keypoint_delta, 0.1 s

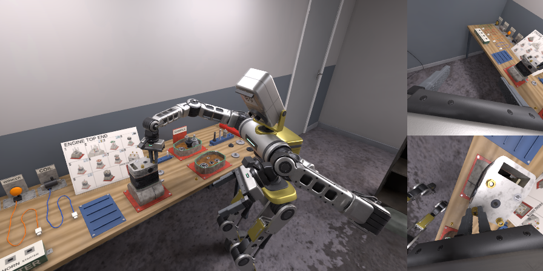R -235 658 938, 0 100 0, -98 0 18, 13. L 69 472 490, -82 58 -7, -8 -1 100, 110. Base. Camera 893, 2 47 88, 100 -4 0

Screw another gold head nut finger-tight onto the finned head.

R500500500483500493517500506
